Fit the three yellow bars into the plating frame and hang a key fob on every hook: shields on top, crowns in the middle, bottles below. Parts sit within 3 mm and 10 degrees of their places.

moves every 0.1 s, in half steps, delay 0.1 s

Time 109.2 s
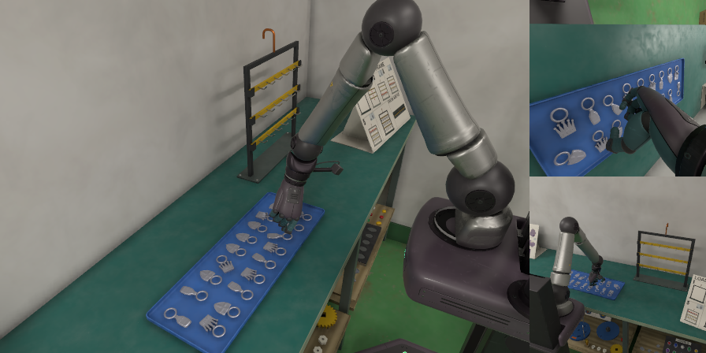C533 R510664458469582548498550413023t517520606i517573607m506544574r490540566l478539560e553532421

R494506612462462458500
R491512597457468457500e425632584
R491518584457472457500e426652576
R489522563461478462500e434654563
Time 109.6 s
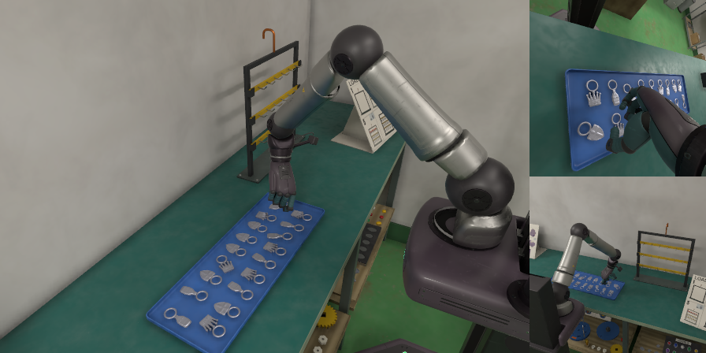C533 R509665476480595524529529409023t517520606i517573607m506544574r490540566l478539560e542548433

R490526545466482469500
R494528528476490479500
R496528515485494486500
R498520506
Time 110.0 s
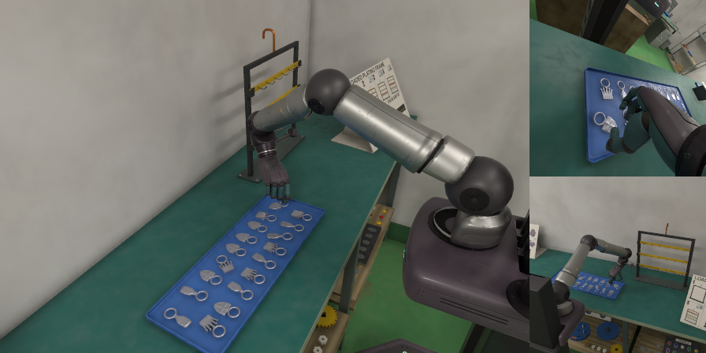C533 R508669485497600503542504409023t517520606i517573607m506544574r490540566l478539560e533571443

hold
hold
hold
hold
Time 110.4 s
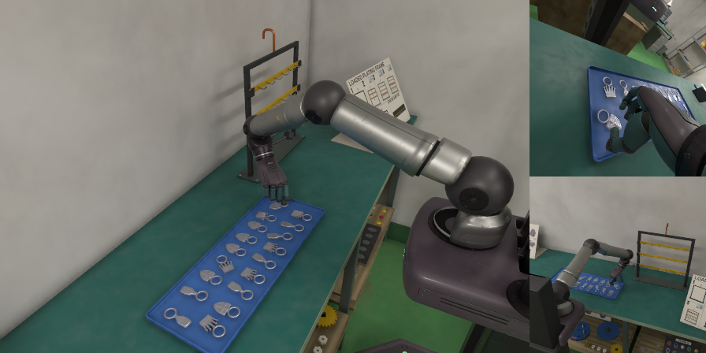C533 R507672485501600500543500410023t517520606i517573607m506544574r490540566l478539560e532576445

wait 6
R501512498500504500500
R502526497500506500500
R502534497500506500500
R503534500
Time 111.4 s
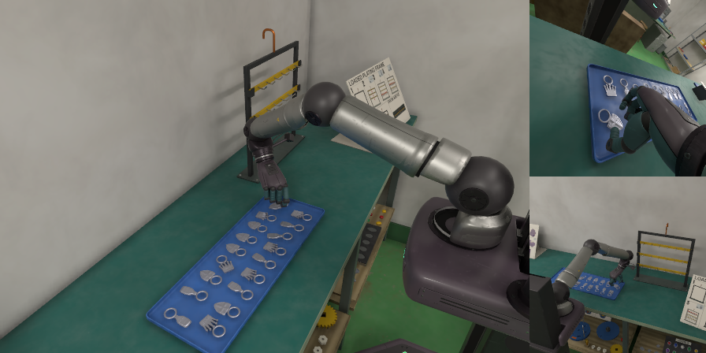C533 R507674485501600500541500409023t517520606i517573607m506544574r490540566l478539560e532577445

R503528500
R503522500
hold
hold
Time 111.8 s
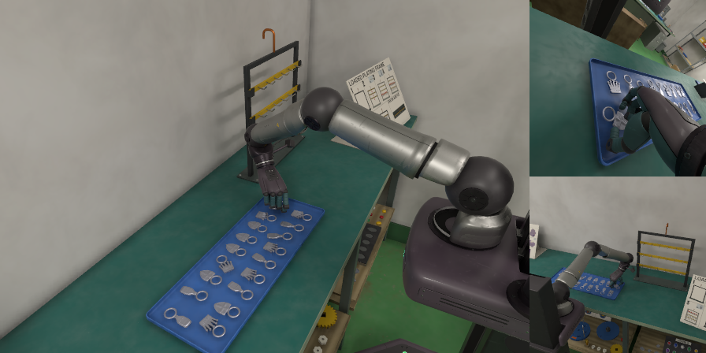C533 R508679485501600500540500409023t517520606i517573607m506544574r490540566l478539560e532580446

hold
R500502500t500505500i500496501
R500504500
Ri500496500
R503504500t500502500i500496500
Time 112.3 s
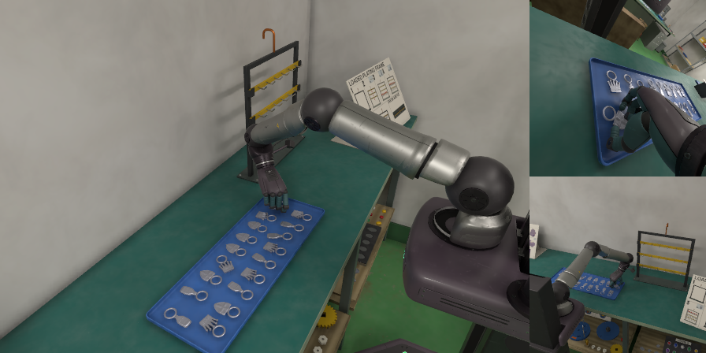C533 R507679485500600500540500409019t517523606i517570607m506544574r490540566l478539560e532581446

Rt500499500i500499500
Rt500503499i501495499m500500498r500500498l500500498
Rt500508498i501492497m500500497r500500497l501500497
Rt501509498i502491497m500500497r500500497
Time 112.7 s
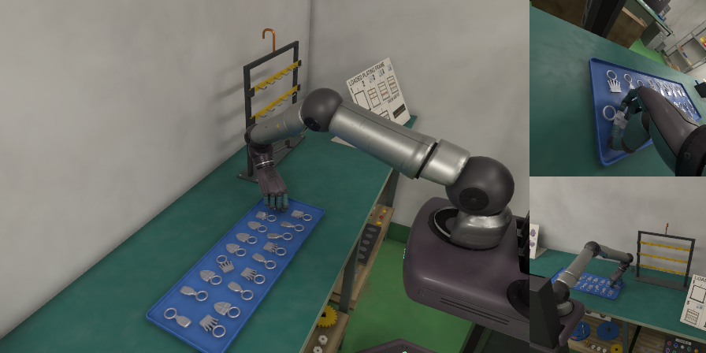C533 R507679485500600500540500409017t517524606i517568607m506544574r490540566l478539559e532581446

Rt501511497i502489497m500500497r500500497l501501497
Rm500500497r500500497
Rm500500497r500500497l500500498
Rm500500497r500500497l500500498
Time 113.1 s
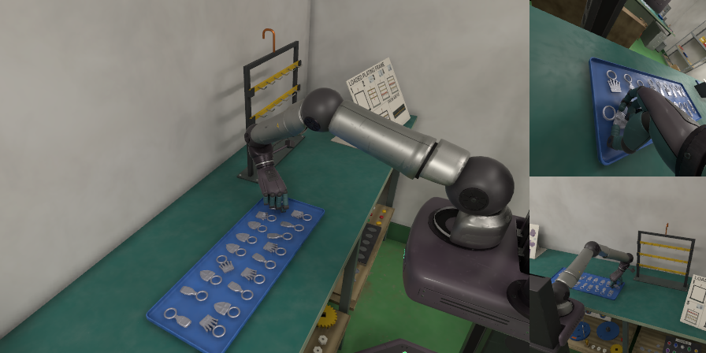C533 R507679485500600500540500409016t517525606i518568607m506544570r490540561l479540555e532580446

hold
Rm500500497r500501497l500501498
hold
Rm500500497l500501498
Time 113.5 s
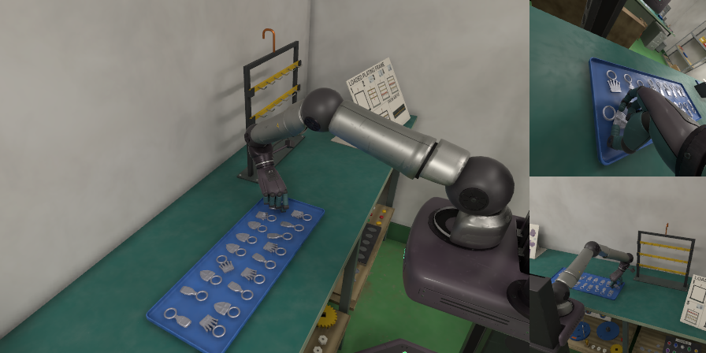C533 R507679485500600500540500409016t517525606i518568607m506544566r490540558l479540553e532580446

R503502500m500501498r499501499
R504490501499504502500
R508476506495512504500
R512460514489528507500m500500499r500502499l500501500
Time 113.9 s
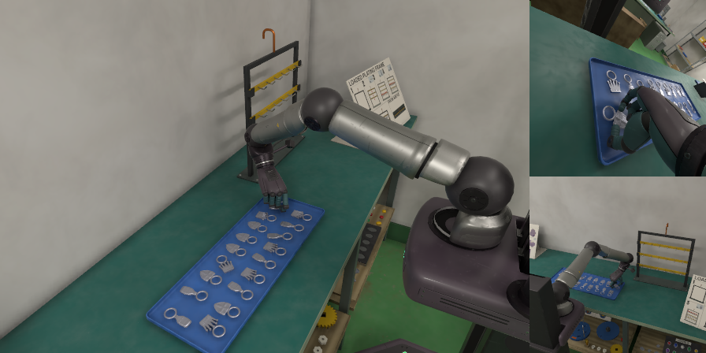C533 R507678485500600500539500408017t517525607i518568608m506545563r490541557l478541551e532580446

R516448525483546512500
R520444536477562517500
R526442545472574519500
R530440553470578522500
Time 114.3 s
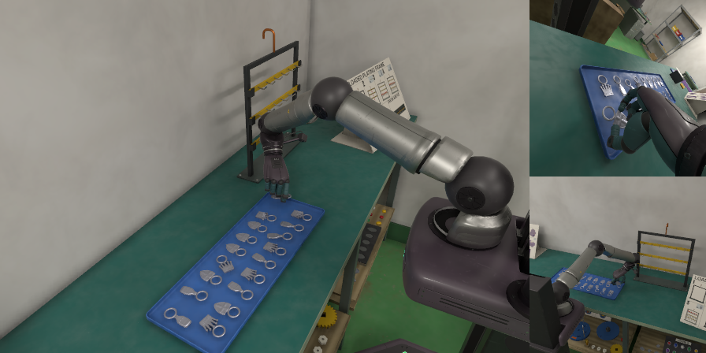C533 R509671489492599491515492401017t517525607i518568608m506545562r490543556l478542551e538576452

R533440559468580521500
R535440565467580523500e593480567
R537440569466578521500e595482561
R541438577464578520500
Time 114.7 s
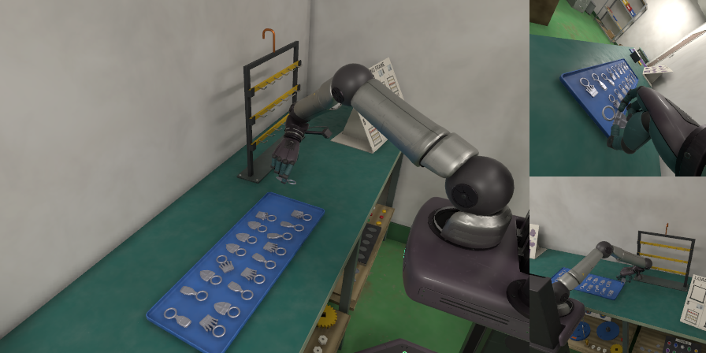C533 R513662497477596482477477405017t517525607i518568608m506545562r490543556l478542551e551572463

R542434583464576520500
R545432588461576521500
R546430594460576522500
R548428601458574521500
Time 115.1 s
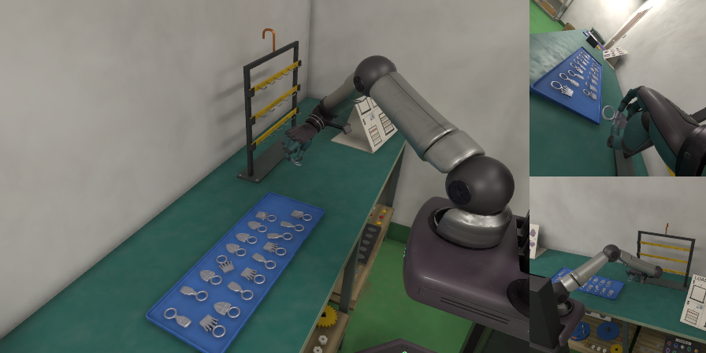C533 R520650512455586477441452435017t517525607i518568608m506545562r490543556l478542551e566570472

R549428606457572523500
R548426611456570524500
R548428611453570524500
R545428611450568525500
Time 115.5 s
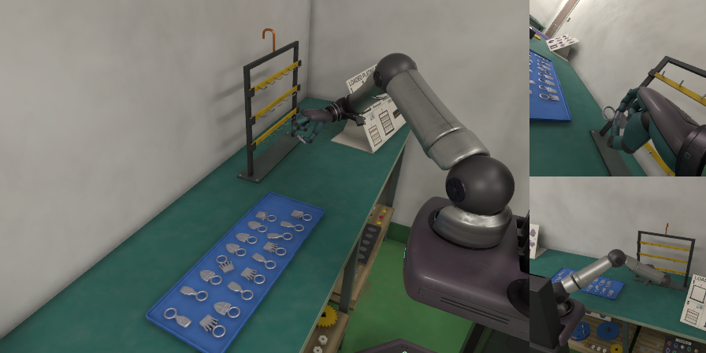C533 R527638530436574480430433476017t517525607i518568608m506545562r490543556l478542551e580570477

R544430610449566526500
R539432606448564528500
R536436604447564530500e550488501
R531440597444562530500
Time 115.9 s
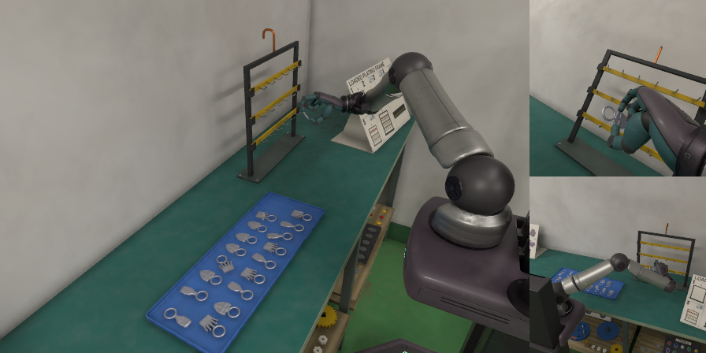C533 R533626549420559487440423523017t517525607i518568608m506545562r490543556l478542551e590570479

R527442592444560530500
R524446587443560531500
R520450582443560531500
R517456576441558533500
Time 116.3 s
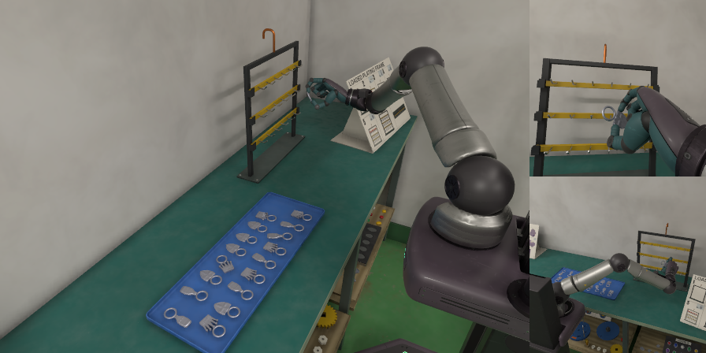C533 R537616565409541500468429563017t517525607i518568608m506545562r490543556l478542551e596567478

R512458570443558534500
R507460566443556534500t502511496
R505462562443556534500
R500464558440554535500
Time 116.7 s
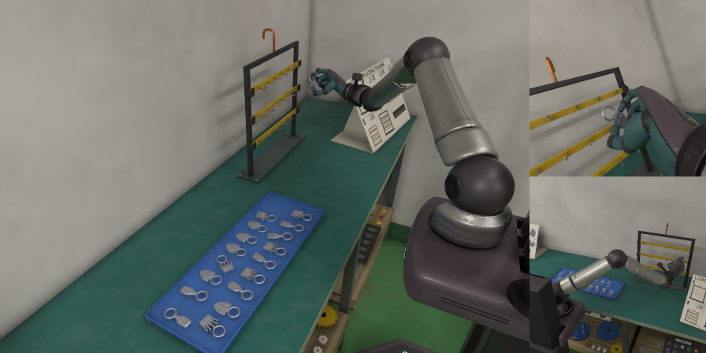C533 R540608578405526520505452588017t517525607i518568608m506545562r490543556l478542551e596560475

R496468555443554534500
R490474545447550532500
R485480536454542527500
R482486527465530519500
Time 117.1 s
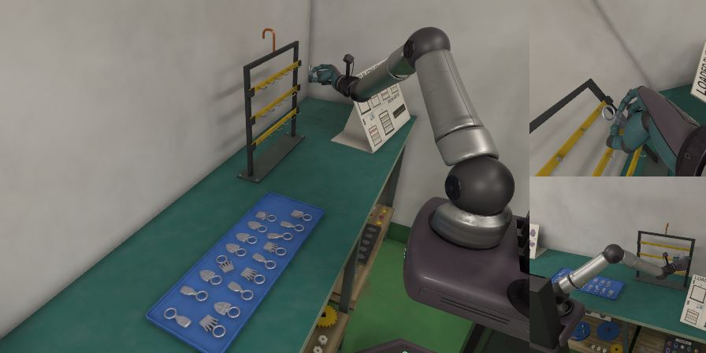C533 R540603589410516540538485591017t518525607i518568608m506545562r490543556l478542551e594554471

R481490518479520511500
R484494511
R492496504496504502500
hold
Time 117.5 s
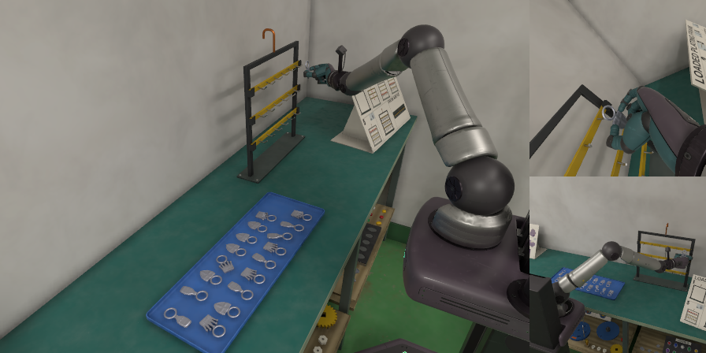C533 R537602593414516548549499587017t518525607i518568608m506545562r490543556l478542551e589553470

hold
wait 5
R499496494
hold
hold
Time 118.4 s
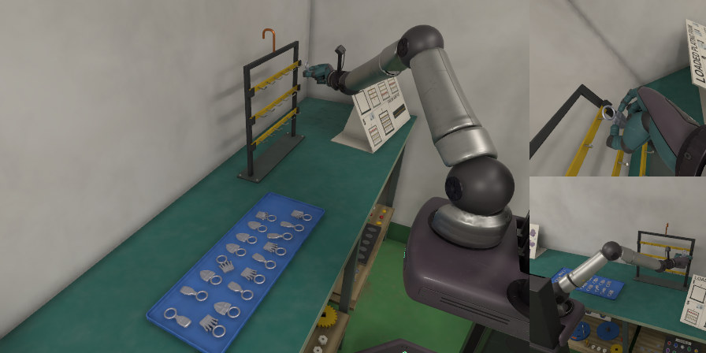C533 R537602593414516548549500587017t518525607i518568608m506545562r490543556l478542551e589553470

hold
hold
R489496501501500498500
R475496509502500497500
R467502513
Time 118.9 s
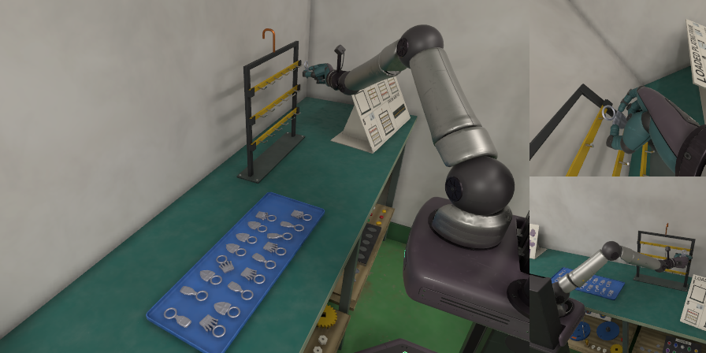C533 R536602593414516548549499587017t518525607i518568608m506545562r490543556l478542551e589553470

R470510512
R476518512
R481520508
R489522504
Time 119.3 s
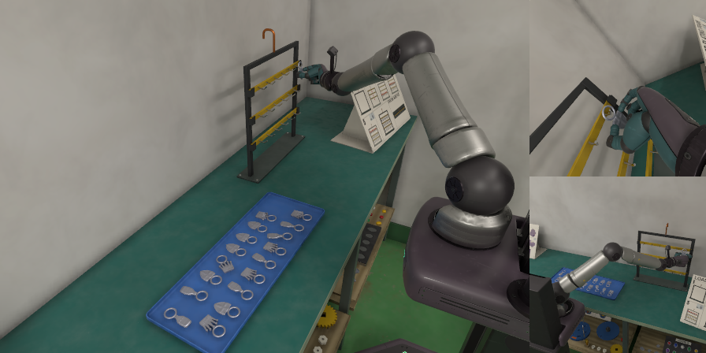C533 R531604595414517548549498587017t518525607i518568608m506545562r490543556l478542551e585556471

R494520501
R498514499
hold
hold
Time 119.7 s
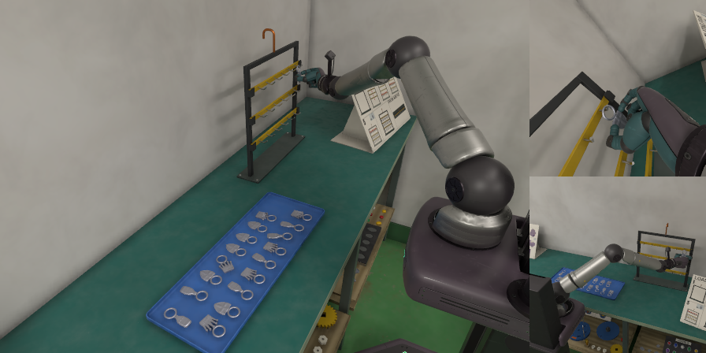C533 R530607596414517548549498587017t518525607i518568608m506545562r490543556l478542551e584559473

hold
hold
hold
hold
Rt499506498i500495498
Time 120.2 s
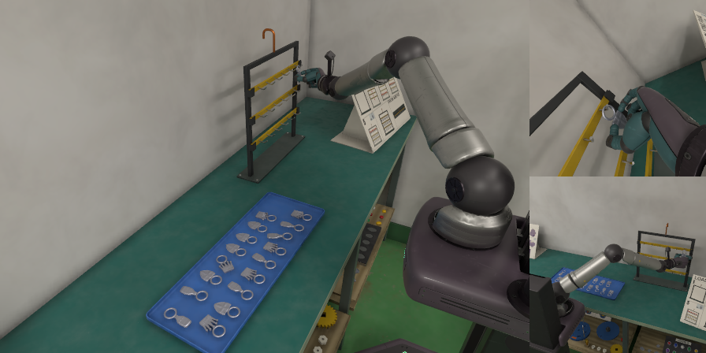C533 R530607596414517548549498587017t519525607i518568608m506545562r490543556l478542551e584559473

Rt499500500i500499500
Rt500498500i500502500
Rt500496500i500504500
Rt500497500m500500502r500499501l500499501
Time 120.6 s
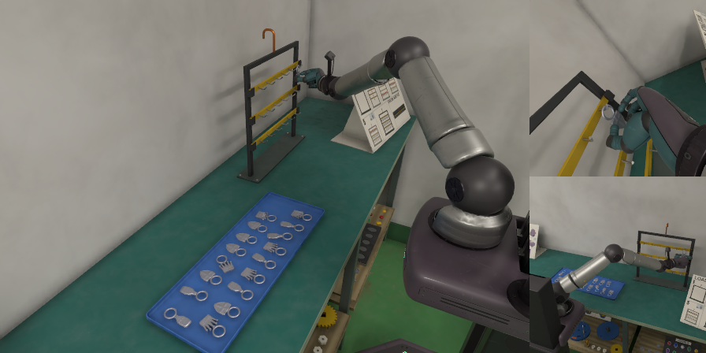C533 R530608596414517548549498587017t518524607i518568608m506545562r490543556l478542551e584560473

Rt499499500m500499506r500499502l500500503
Ri499501500m500498507r500498506l500499504
Rm500499507r500499504l501498506
Rt499500500m500500506r500497504
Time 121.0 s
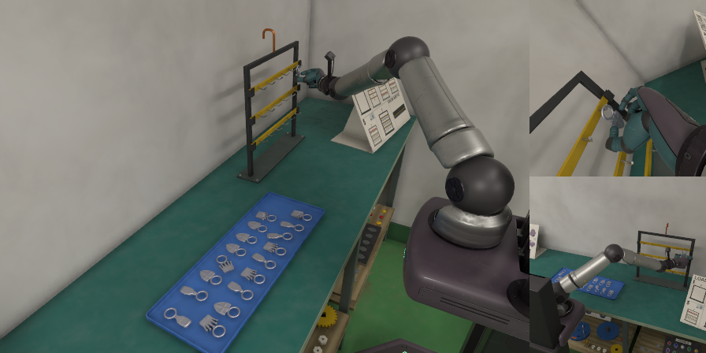C533 R530608596414517548549498587021t518521607i517572608m506543568r490542559l478541554e584560473

Rr500498503l500500502
Rr500499503l500500502
hold
hold
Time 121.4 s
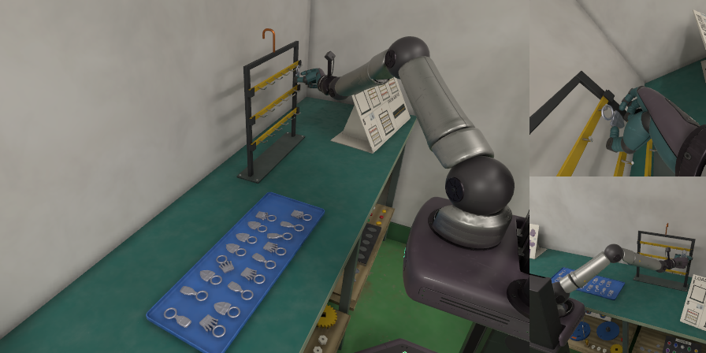C533 R530607596414517548549498587021t517521607i517572608m506543574r490539564l478540559e584559473

R509496492r500501501l501499501
R515496487503500500500t500499500i500502500r500501501
R524498476506494495500m500500501r500501501
R525502461513484487500i500501500
R518510441520470475500
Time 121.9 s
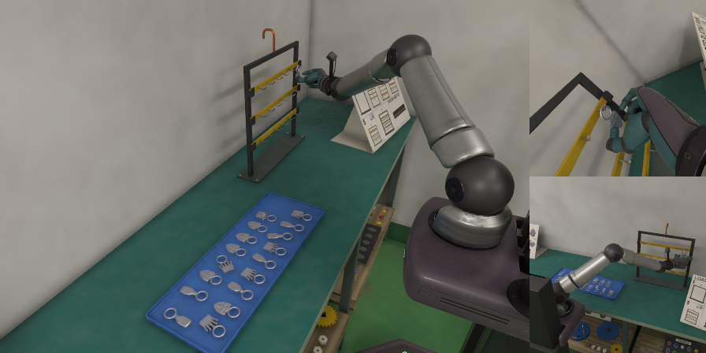C533 R532607595414517548548497588023t517521607i517573608m506543574r490540565l479539560e585558472

R508518421529458466500
R495524402535450459500
R485532389539444457500
R476536378540442455500e499482489
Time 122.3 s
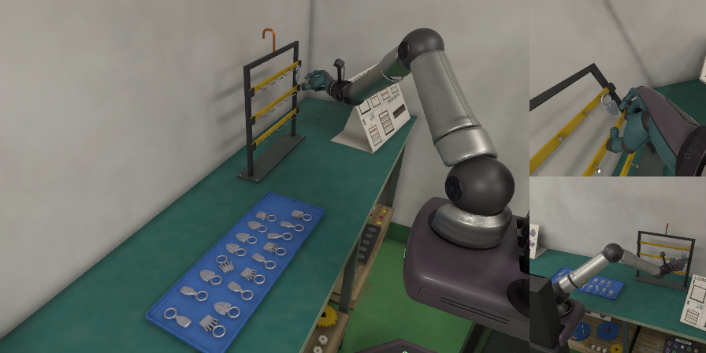C533 R534610583410526534529478593023t517520607i517573608m506543575r490540566l479539560e591554471

R468540369540440455500e490482487
R460542363542438456500
R455544359543440457500
R452546359541440461500
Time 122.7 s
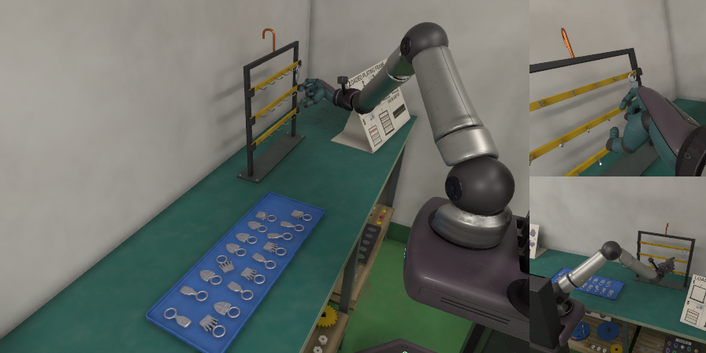C533 R529617562411544513490455589023t517520607i517573608m506543575r490540566l479539560e590551469

R449548357539442462500
R448548358538442464500
R445548359539444467500
R445548359537444468500
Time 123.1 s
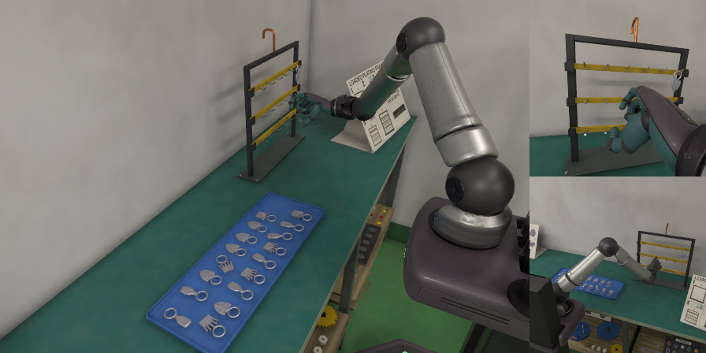C533 R521626539421562497453443567023t517520607i517573608m506543575r490540566l479539560e586548465

R442548359538444471500
R441550358536442473500
R439552359536442473500
R439552359535442474500
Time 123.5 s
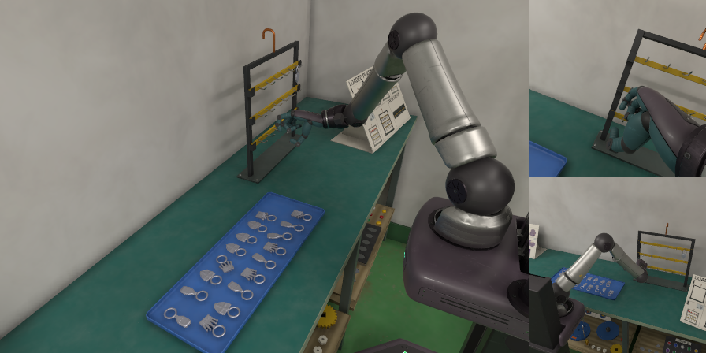C533 R512635516436576490427442536023t517520607i517573608m506543575r490540566l479539560e579545461

R439554359537440475500
R440554362537438475500
R440556362538436477500e443496463
R440556365538434477500
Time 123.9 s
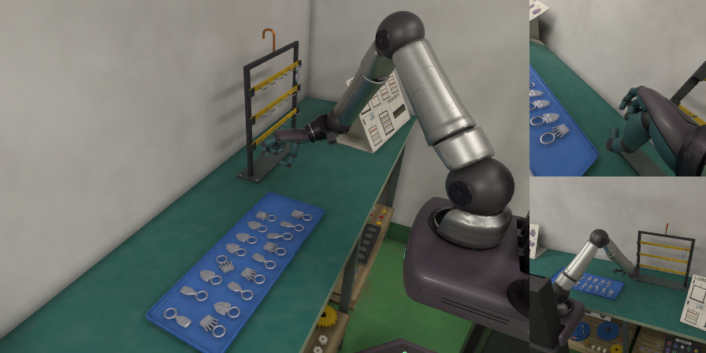C533 R503644494451587488413451498023t517520607i517573608m506543575r490540566l479539560e570543455

R440558365538430477500
R441558371538428477500
R443558377538428477500
R449558387537428478500
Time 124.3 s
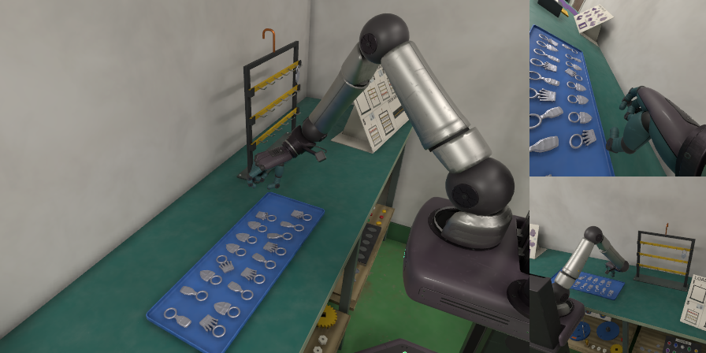C533 R493654472468594492417468455023t517520607i517573608m506543575r490540566l479539560e559543448

R453558398536430480500
R462554412532436482500
R470550431527446485500
R480542451519460489500
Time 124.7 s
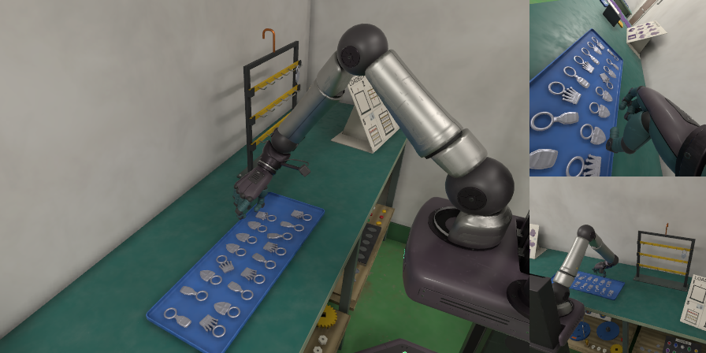C533 R485664455481598502440490421023t517520607i517573608m506543575r490540566l479539560e547547439

R488536470512476494500
R495524486
R499512494503496500500
hold
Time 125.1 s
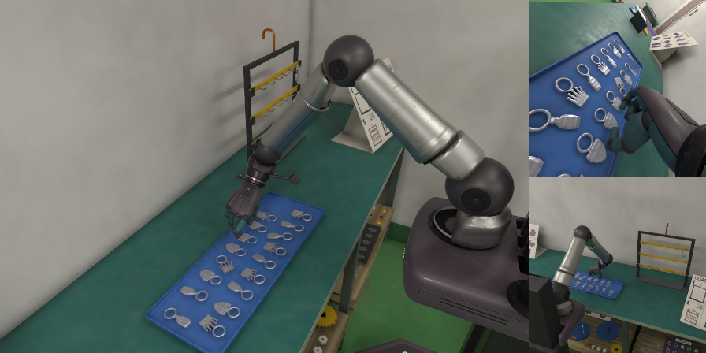C533 R482671449485599507454500411023t517520607i517573608m506543575r490540566l479539560e540551435

hold
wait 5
R503498502
hold
hold
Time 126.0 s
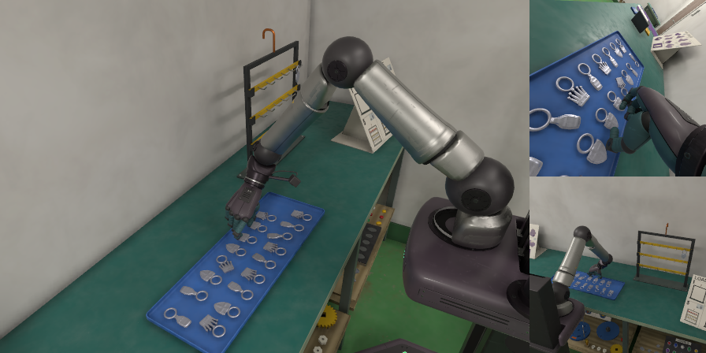C533 R482671448485599508455500411023t517520607i517573608m506543575r490540566l479539560e540551435

R502512501500498500500
R503526500
R503536500e491526518
R503534500
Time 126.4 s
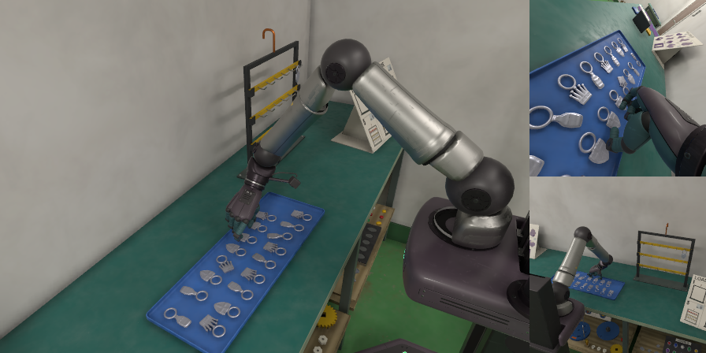C533 R482674449485599507456500410023t517520607i517573608m506543575r490540566l479539560e539552435

R503528500
R501520498t500506500i500495500
R501514498
Ri501495500
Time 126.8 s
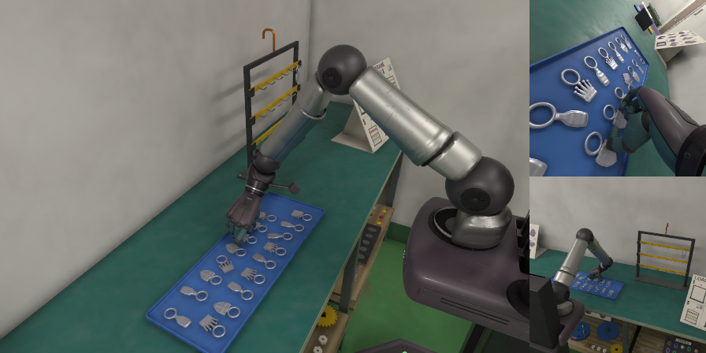C533 R483678449485599508456500410019t516523607i517571608m506543575r490540566l479539560e538555438

Ri501495500
Rt500498499i500499499
Rt501501498i501496498m500500498r500500499l500500499
Rm500500497r500500498l500500498
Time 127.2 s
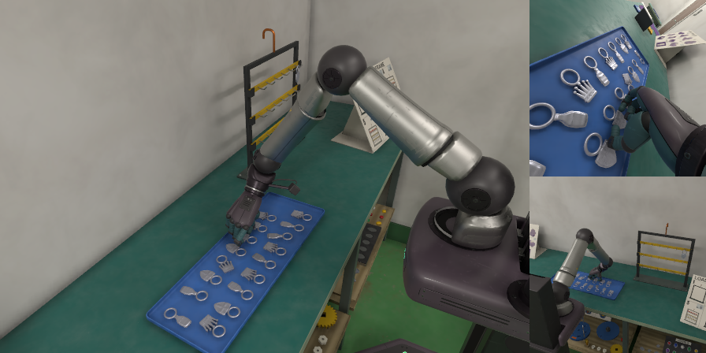C533 R482678448485599507456500410017t516524607i517569607m506543575r490540566l479539560e538556438

Rt501503499m500500497r500500497l500500497
Rm500500497
hold
Rt501504499i501495499m500500498r500501498l500501498
R505500504
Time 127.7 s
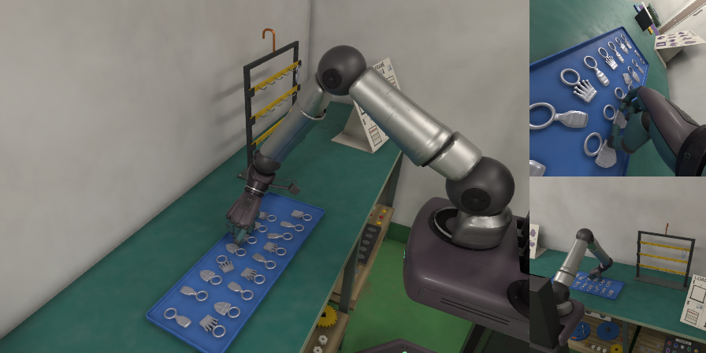C533 R482678448484599507456499410016t516525606i517569607m506543570r490540563l479539557e538556438

R507488508500504500500t501505499i501493499m500501498r500501498
R512470517495514504500i501492498m500501498r500501498l500501498
R520450533488530509500t500507498i501491498m500500497
R529434550480548512500t500508497i501491497m500500498r499501498
